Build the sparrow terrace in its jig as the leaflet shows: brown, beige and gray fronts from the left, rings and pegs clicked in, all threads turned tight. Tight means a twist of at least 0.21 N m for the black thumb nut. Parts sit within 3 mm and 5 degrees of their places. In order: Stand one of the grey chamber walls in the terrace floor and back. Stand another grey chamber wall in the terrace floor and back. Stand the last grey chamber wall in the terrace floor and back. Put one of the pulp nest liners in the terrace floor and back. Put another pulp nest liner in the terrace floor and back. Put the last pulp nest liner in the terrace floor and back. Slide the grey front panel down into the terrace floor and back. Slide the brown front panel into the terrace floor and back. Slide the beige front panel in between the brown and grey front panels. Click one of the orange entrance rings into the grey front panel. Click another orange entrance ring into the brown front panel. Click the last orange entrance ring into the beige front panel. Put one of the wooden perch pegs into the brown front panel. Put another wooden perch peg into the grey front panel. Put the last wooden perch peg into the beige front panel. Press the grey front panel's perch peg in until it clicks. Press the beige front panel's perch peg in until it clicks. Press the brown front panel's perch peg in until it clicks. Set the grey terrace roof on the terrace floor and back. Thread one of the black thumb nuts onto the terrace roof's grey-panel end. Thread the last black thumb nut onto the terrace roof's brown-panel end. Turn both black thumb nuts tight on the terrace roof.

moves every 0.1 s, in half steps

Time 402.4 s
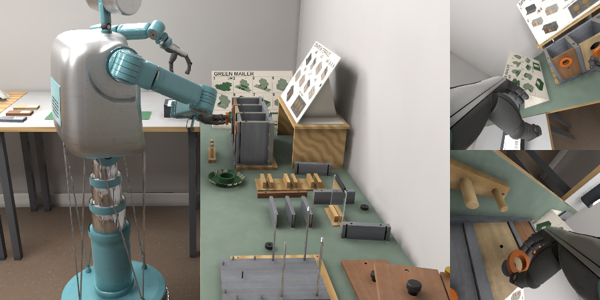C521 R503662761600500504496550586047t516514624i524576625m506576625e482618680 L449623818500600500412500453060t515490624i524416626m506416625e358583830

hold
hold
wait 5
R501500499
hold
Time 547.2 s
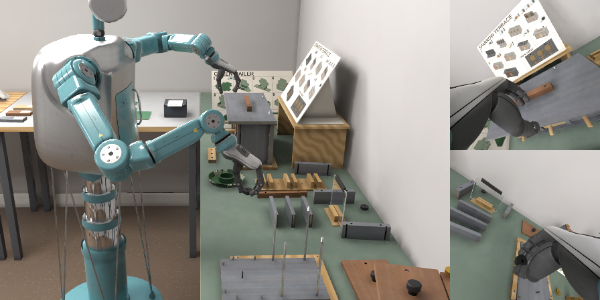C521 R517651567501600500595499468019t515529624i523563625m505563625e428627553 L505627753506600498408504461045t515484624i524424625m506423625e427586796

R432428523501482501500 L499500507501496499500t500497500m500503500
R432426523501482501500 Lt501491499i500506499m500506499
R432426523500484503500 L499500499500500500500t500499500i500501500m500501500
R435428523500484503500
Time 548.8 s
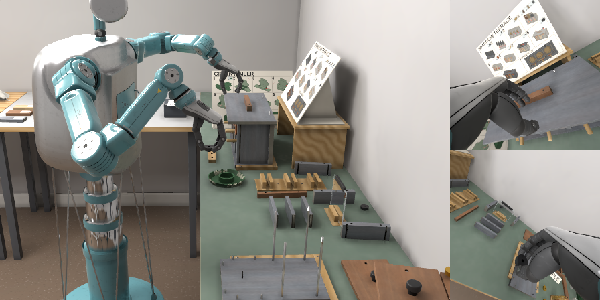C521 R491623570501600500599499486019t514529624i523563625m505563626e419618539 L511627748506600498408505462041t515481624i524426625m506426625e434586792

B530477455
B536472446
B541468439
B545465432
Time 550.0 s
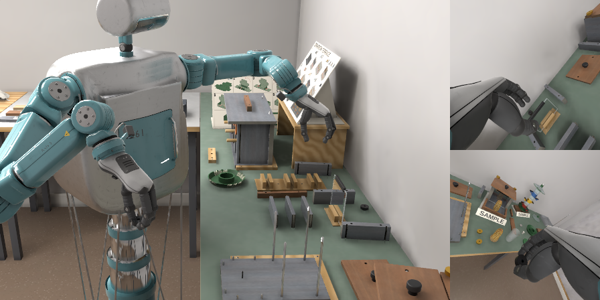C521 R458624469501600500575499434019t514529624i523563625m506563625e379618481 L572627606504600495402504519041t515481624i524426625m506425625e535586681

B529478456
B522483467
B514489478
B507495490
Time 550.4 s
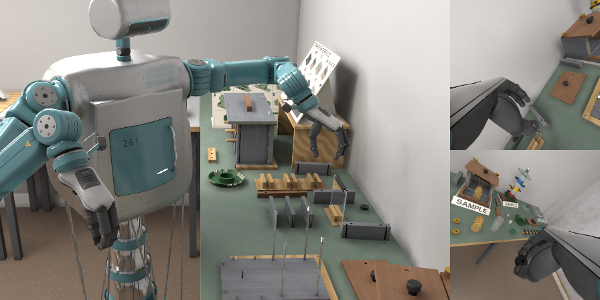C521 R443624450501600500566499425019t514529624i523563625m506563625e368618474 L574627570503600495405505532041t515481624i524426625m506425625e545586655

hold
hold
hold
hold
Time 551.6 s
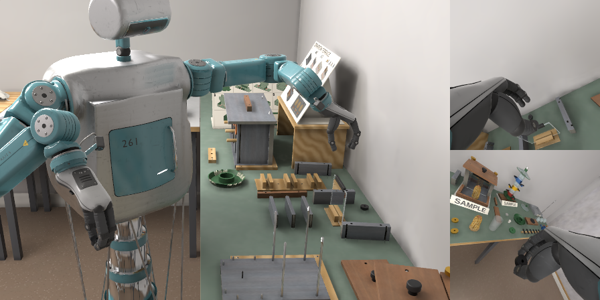C521 R443623450501600499565499424019t514529624i523563625m506563625e368618474 L591628592510599490405506470041t515481624i524426625m506425625e542585660

L554548571496442499500
L552566567493444499500
L548578562494448497500
L544584558494452497500
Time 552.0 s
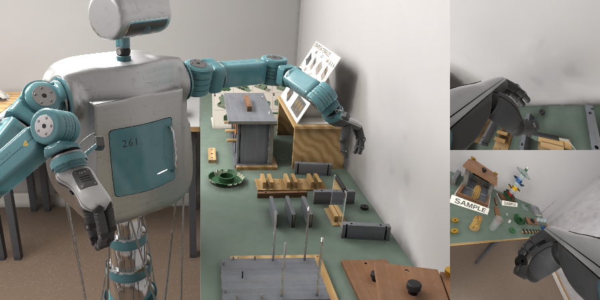C521 R443623450501600499565499424019t514529624i523563625m506563625e368618474 L602641607514599491425504434041t515481624i524426625m506425625e542587659

L544586555496454499500
L544588555496454499500
L542586554494454497500
L540582554494456497500
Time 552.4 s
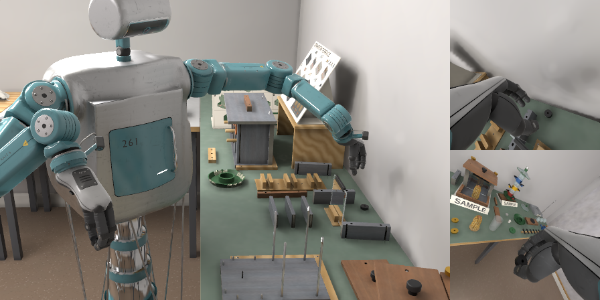C521 R443623450501600499565499424019t514529624i523563625m506563625e368618474 L612659618518598492452502413041t515481624i524426625m506425625e545592653

L532566544496464499500e516520465
L524548533499474499500
L514524517499486499500
hold
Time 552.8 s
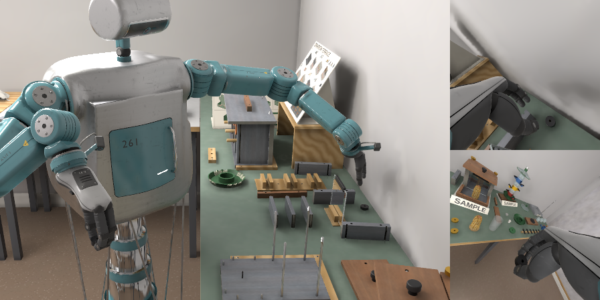C521 R443623449501600499565499424019t514529624i523563625m506563625e368619474 L617670626520598494470500405041t515481624i524426625m506425625e548596647

hold
hold
hold
L511522494501506501500t500499500i500501500m500501500
L523544489501512504500
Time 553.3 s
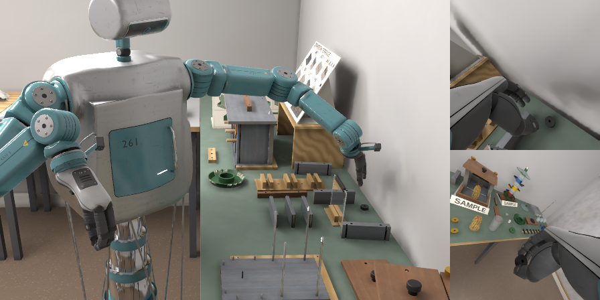C521 R443623450501600499565499424019t514529624i523563625m506563625e368618474 L617670626520598494470500405041t515481624i524426625m506425625e548596646

L524556487503514506500
L521556490501510504500
L511548494501506501500
L504536499
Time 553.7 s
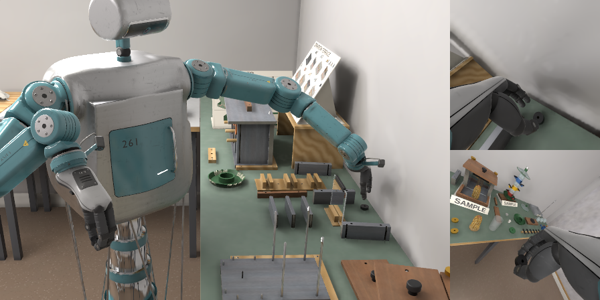C521 R443623450501600499565499424019t514529624i523563625m506563625e368619474 L622682623516599494462500407039t515480624i524426625m506426625e550603638

L501530501
L503528500
L500530500
L501530499
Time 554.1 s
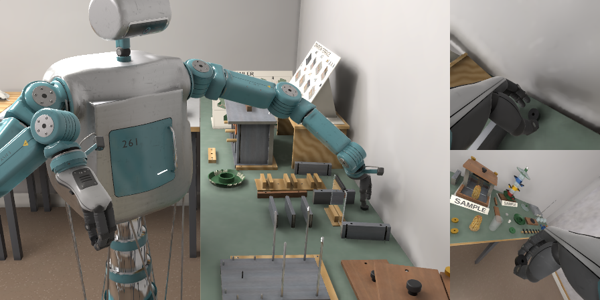C521 R443623450501600499565499424019t514529624i523563625m506563625e368619474 L622689623516599494462500408039t515480624i524426625m506426625e549606635

L501528501
L500526500
L500516500
hold
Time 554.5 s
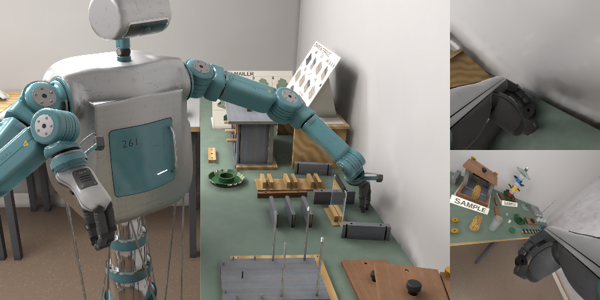C521 R443623450501600499565499424019t514529624i523563625m506563625e368619474 L622695623516599494462500408039t515480624i524426625m506426625e549610632

hold
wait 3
L500500503
hold
hold
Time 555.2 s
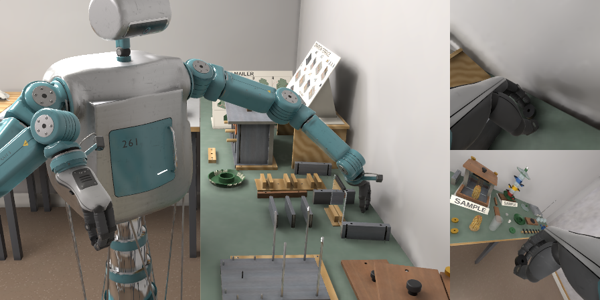C521 R443623450501600499565499424019t514529624i523563625m506563625e368619474 L622695624516599494462500408039t515480624i524426625m506426625e549610632

hold
Lt500495500i500505500m500505500
L500502500
Lt500495500i500505500
Lt500496500i500505500m500505500
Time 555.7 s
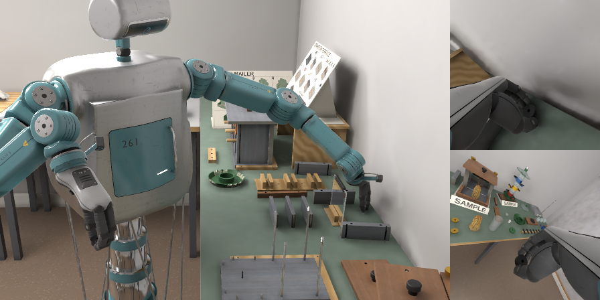C521 R443623450501600499565499424019t514529624i523563625m506563625e368619474 L622695624516599494462501408029t515476624i524432625m506431625e549610632

Lt500496500i500505500
Lt500496500i500505500m500504500
Lt500495500i500502500m500504500
Lt500501500i500499500m500504500
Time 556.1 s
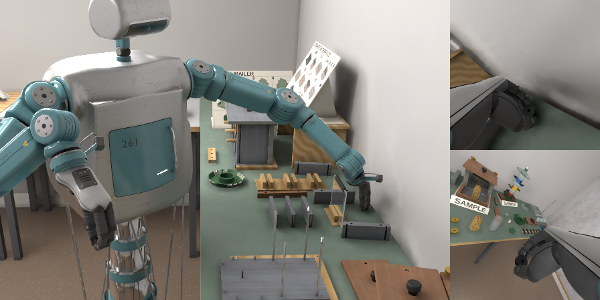C521 R443623450501600499565499424019t514529624i523563625m506563625e368619474 L622695624516599494462501408023t515473625i524435626m506435625e549610632

Lt500501500m500502501
Lt501489497i499507498m500503498
Lt502478494i499511497m500507497
Lt503471490i498514496m499511495
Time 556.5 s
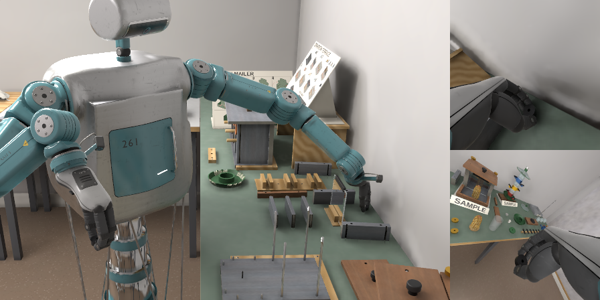C521 R443623450501600499565499424019t514529624i523563625m506563625e368619474 L622695624516599494462501408020t515471624i524435625m506437625e549610632

Lt502477492i498512496m499509496
Lt502483495i498511497m500506498
hold
hold
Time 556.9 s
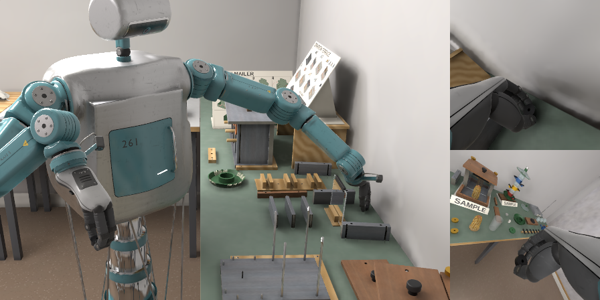C521 R443623450501600499565499424019t514529624i523563625m506563625e368619474 L622695624516599494462500408019t515470624i524435625m506437625e549610632

hold
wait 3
L500488500
L500468500
L500448500
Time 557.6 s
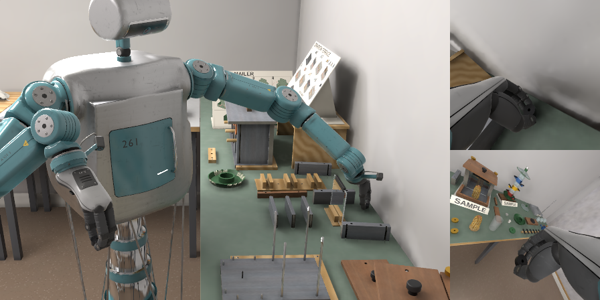C521 R443623450501600499565499424019t514529624i523563625m506563625e368619474 L622692624516599494462500408020t515471624i524435626m506437625e549608634

L499436501
L492426503
L483418506
L480424508t503482494i498512496m499507497e493454547
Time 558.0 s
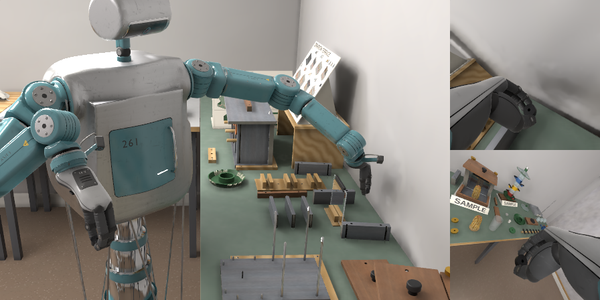C521 R443623450501600499565499424019t514529624i523563625m506563625e368619474 L620677624516598494462501408020t515471624i524435626m506437625e549600643

L483440508t503479493i498513496m499508496
L489462506t503481494i498512496m500507497
Lt503483495i498511497m500506498
L499496501
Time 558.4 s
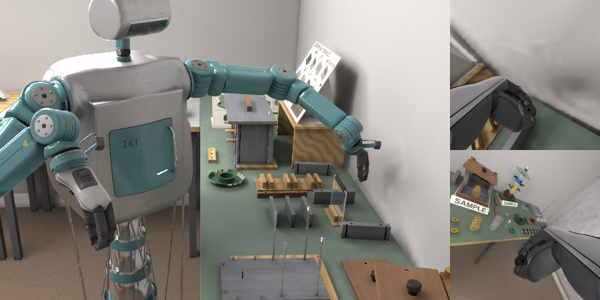C521 R443623450501600499565499424019t514529624i523563625m506563625e368619474 L618668625516598494462501408019t515470624i524435625m506437624e547595648

L500500500
hold
hold
hold
L490486479500502500500
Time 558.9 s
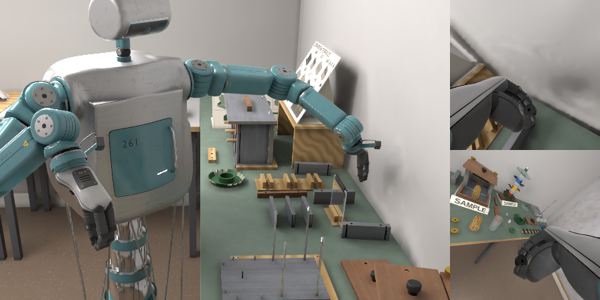C521 R443623450501600499565499424019t514529624i523563625m506563625e368619474 L618668625516599494462500408019t515471624i524435626m506437625e547595648

L477468455500506500500
L466454432499508499500
L461446421499510499500
L458442415499510499500t502482494i498513496
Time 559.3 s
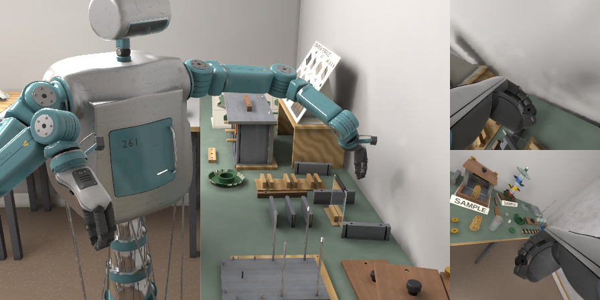C521 R443623450501600499565499424019t514529624i523563625m506563625e368619474 L612659613517598492457500410019t515471624i524435626m506437625e548593648

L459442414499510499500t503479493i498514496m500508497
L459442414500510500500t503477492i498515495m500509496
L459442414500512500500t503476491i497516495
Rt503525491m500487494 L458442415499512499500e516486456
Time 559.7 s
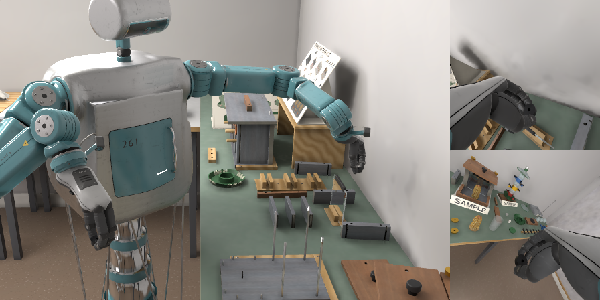C521 R443623450501600499565499424019t514529624i523563625m506563625e368619474 L603647594517598491450500414019t515470624i524435626m506438624e550592642

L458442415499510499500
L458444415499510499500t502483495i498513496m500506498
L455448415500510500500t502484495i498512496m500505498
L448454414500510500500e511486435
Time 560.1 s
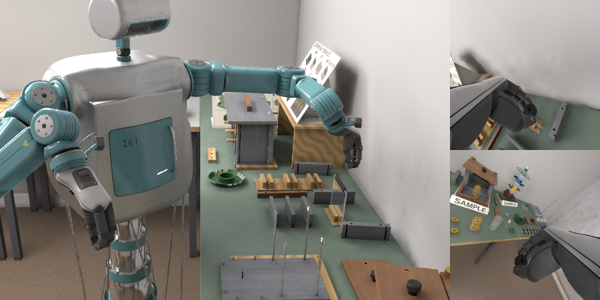C521 R443623450501600499565499424019t516529625i523563625m506562625e368618474 L594635577517598489443501418018t515470624i524435626m506438624e553590631

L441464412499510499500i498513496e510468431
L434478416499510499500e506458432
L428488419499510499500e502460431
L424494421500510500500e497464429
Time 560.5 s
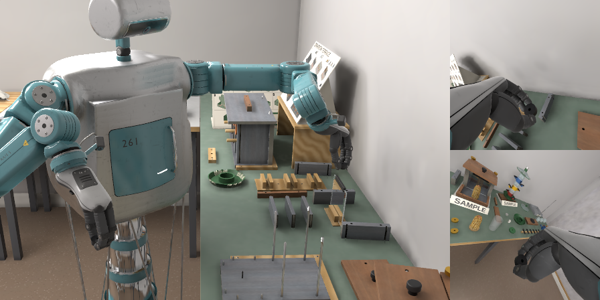C521 R443623450501600499565499424019t516529625i523563625m506562625e368618474 L580629559518598487438501422018t515470624i524435626m506439624e554582617

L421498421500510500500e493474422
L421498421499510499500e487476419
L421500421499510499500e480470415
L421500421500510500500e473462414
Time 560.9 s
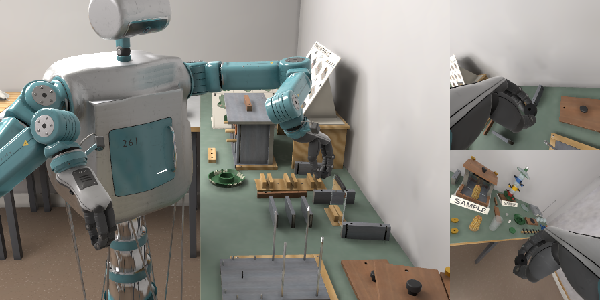C521 R443623450501600499565499424019t516529625i523563625m506562625e368618474 L563629542518597485432502427018t515470624i524435626m506439624e552576600

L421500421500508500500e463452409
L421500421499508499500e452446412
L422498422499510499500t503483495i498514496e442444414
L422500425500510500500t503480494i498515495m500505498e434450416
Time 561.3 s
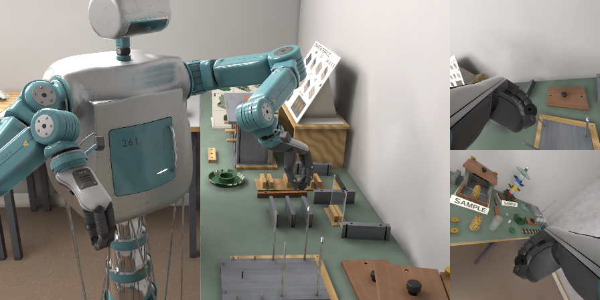C521 R443623450501600499565499424019t516529625i523563625m506562625e368618474 L546629525518597484427502431018t515470624i524435626m506439624e542566580

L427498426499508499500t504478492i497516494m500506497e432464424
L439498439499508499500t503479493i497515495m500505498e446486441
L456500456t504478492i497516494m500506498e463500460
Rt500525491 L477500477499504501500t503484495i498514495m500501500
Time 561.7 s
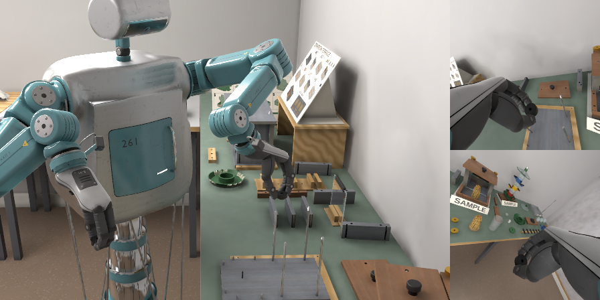C521 R443623449501600499565499424019t516529625i523563625m506562625e368618474 L534629513518597483424503435017t514470624i524435626m506440623e530562567

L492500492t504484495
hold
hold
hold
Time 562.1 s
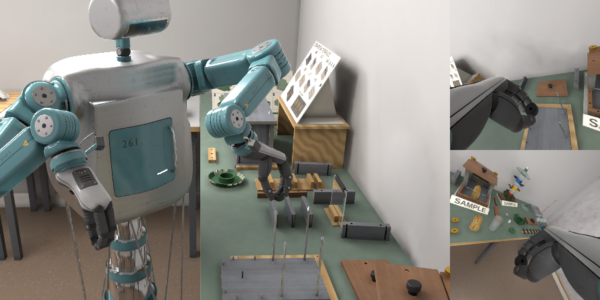C521 R443623450501600499565499424019t515529624i523563625m506563625e368618474 L532629511517597482423502436017t514469624i525434625m506440623e529562566

B497502503
Lt505483495i497516495m500501500 B489508510
B478515520
Lt505482494 B467523529
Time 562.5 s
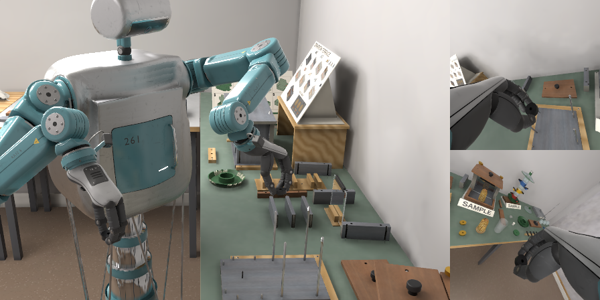C521 R446624455501600500568500426019t515529624i523563625m506563625e371619478 L534629519518597483425502433017t514469624i525434626m506440624e529562575

Lt505481494 B458528537
Li497517494m500502499 B452531542
Lt505480493 B450532543
Li497518494 B452532542
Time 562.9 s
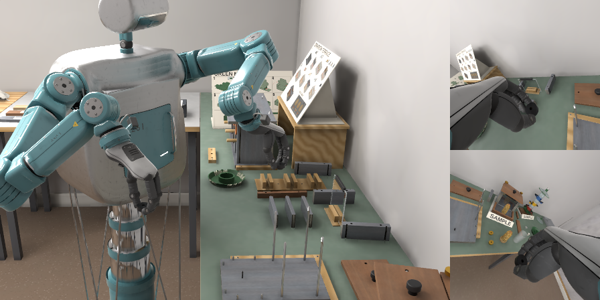C521 R460623487501600500577499436019t515529624i523563625m506563625e381618496 L538629563520597485435502424017t515469624i525434626m506441623e526562612

B456530540
L501500499 B462525534
Lt505479492i496519493 B471519525
Lt505478492m500502499 B483511516
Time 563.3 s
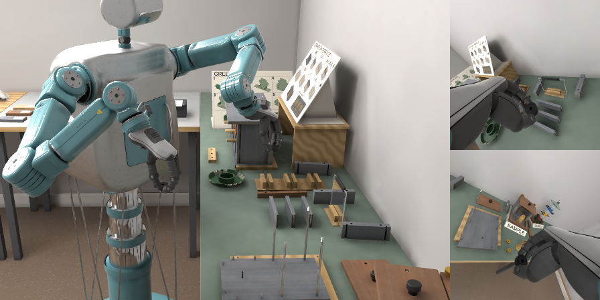C521 R466623510501600499583499444019t515529624i523563625m506563625e388618512 L537629593521597487443502418016t515469624i524434626m506441623e520562643

B494505507
B499505504
B499511508
B496521516
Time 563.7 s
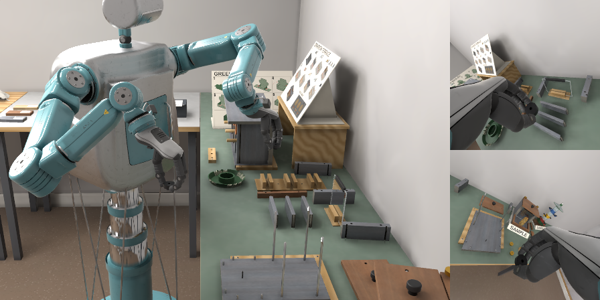C521 R470624513501600500584499446019t515529624i523563625m506563625e391619515 L539629598522597488445502417016t515469624i523434626m506441623e520562649

B492530522
B490537528
B488543533
B486549538
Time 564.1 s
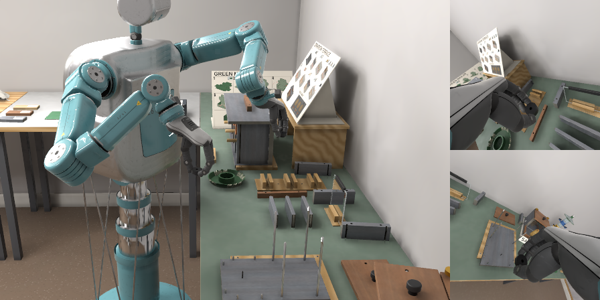C521 R487624537501600500589499454019t515529624i523563625m506563625e406619529 L547629627523597490453502412016t515469624i523434626m506441623e524562674

B485555542
B484559545
B483562548
B482564550
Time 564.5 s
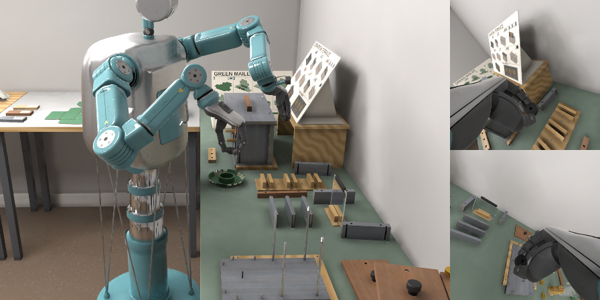C521 R509623575501600500594499467019t515529624i523563625m506563625e429618555 L556629673524597493466502406016t515469624i523434626m506441623e525562714

B482566551
Li498520493m500501500 B481566551
B481565550
B482563549
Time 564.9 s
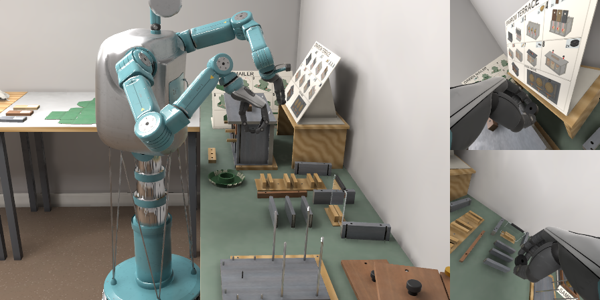C521 R526623620501600500598499482019t515529624i523563625m506563625e450618588 L556629725525597497481502402016t515469624i525434626m506441623e520562760

B484560547
B485557544
B486552540
B487547536
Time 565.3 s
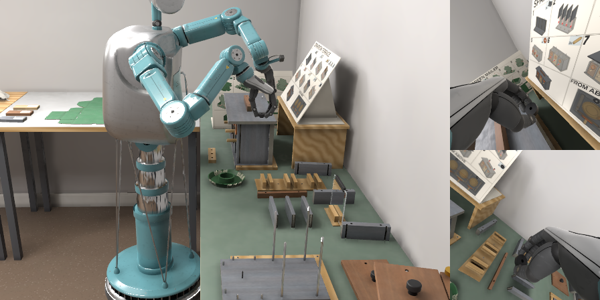C521 R534623660501600500600499496019t515529624i523563625m506563625e465618619 L551629768525597500494502400016t515469624i525434626m506441624e510562799

B489540531
B491533526
B494526520
B496518514
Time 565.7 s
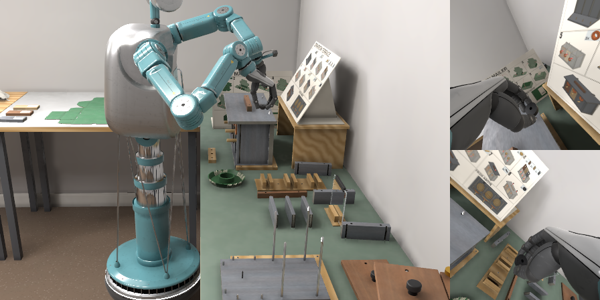C521 R537623682501600500600499503019t515529624i523563625m506563625e471618638 L545629791525597502502502400016t515469624i525434626m506441624e501562822

B498510507
hold
hold
hold
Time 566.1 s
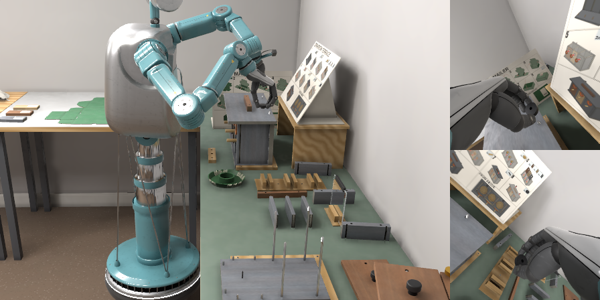C521 R537623684501600500600499504019t515529624i523563625m506563625e472618641 L545629793525597502502502400016t515469624i525434626m506441624e500562825

hold
Li496521492m500501500
hold
hold
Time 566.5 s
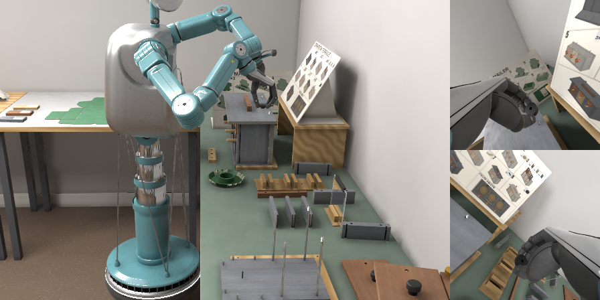C521 R537623684501600500600499504019t515529624i523563625m506563625e472618641 L545629793525597502502502400016t515469624i524434626m506440624e500562825

L500516500
L499528501
L500524500
L500508500501498499500
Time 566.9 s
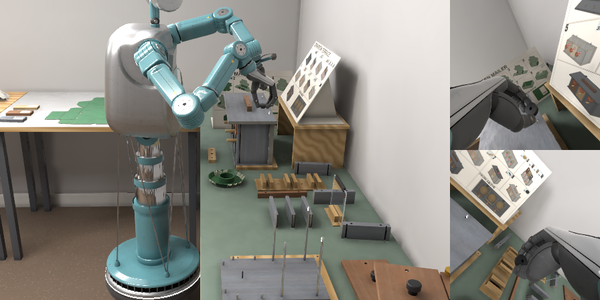C521 R537623684501600500600499504019t515529624i523563625m506563625e472619641 L545633793525597503502502400017t515469624i524434626m506440624e501564825

hold
L500498500500500500500
hold
L500500500
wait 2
L501500499
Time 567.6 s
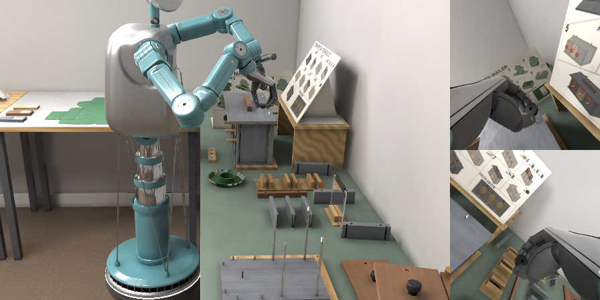C521 R537623684501600500600499504019t515529624i523563625m506563625e472618641 L545633793525597503503502400017t515469624i524434626m506440624e501564825

hold
hold
hold
L480508503500510503500
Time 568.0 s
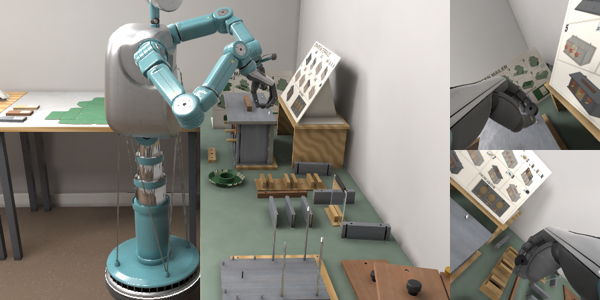C521 R537623684501600500600499504019t515529624i523563625m506563625e472618641 L545633793525597503502502400017t515469624i524434626m506440624e501564824

L459516507499522507500
L446522511497528508500
L448526510497530508500
L465530507500520506500
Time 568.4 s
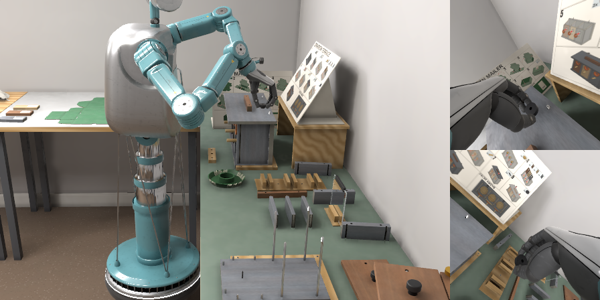C521 R537623684501600500600499504019t515529624i523563625m506563625e472619641 L534638794520598497482501402017t515469624i524434626m506440624e499564832

L486530503500508503500e501508504
L497526500e503506494
L500518500e503506494
L500510500t506478492m500500501e501504499
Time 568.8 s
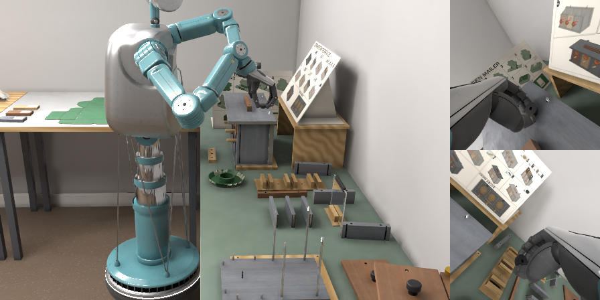C521 R537623684501600500600499504019t515529624i523563625m506563625e472619641 L533643795519598497481500402016t515469624i524434626m506440624e500565832

Le501504499
hold
hold
hold
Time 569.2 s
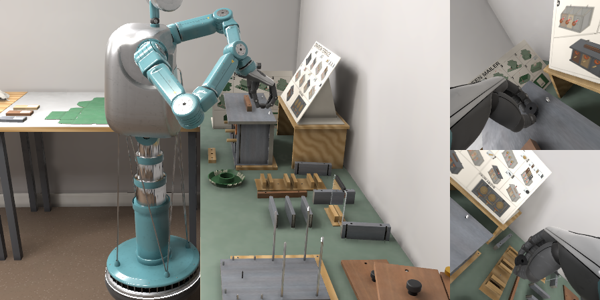C521 R537623684501600500600499504019t515529624i523563625m506563625e471618641 L533643795519598497481501402017t516469624i524434626m506440625e500566832

Lt502489497i499511497
L500500500t499500500i500501500
Lt500501500i500499500m500499500
Lt500501500i499498500m500498500
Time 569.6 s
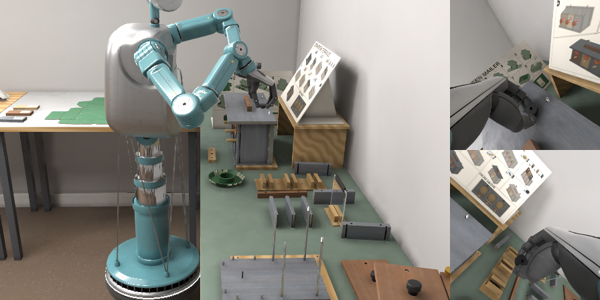C521 R537623684501600500600499504019t515529624i523563625m506563625e471618641 L533643795519598497481500402020t515471624i524432626m506440625e500566832

Lt501501500i499498500m500497500
Lt500502500i500498500m500496500
Lt500509500i500492499m500489500
Lt500511500i500491499m500487500
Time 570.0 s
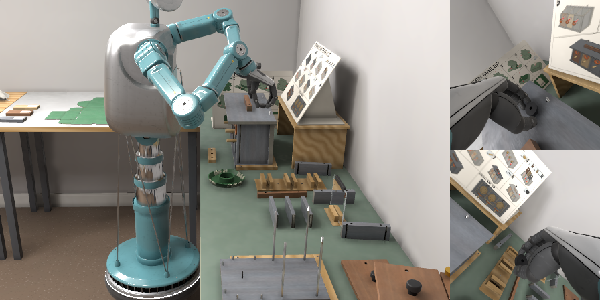C521 R537623684501600500600499504019t515529624i523563625m506563625e471618641 L533643795519598497481500402031t515476624i524427625m506432625e500566832

Lt500509500i500494500m500489501
Lm500493501
Li500501500m500496501
Lm500496501
hold
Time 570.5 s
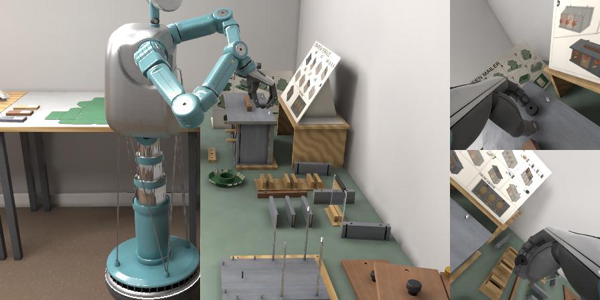C521 R537623684501600500600499504019t515529624i523563625m506563625e471618641 L533643795519598497481500402043t515482624i524424625m506424625e500566832

hold
hold
hold
hold
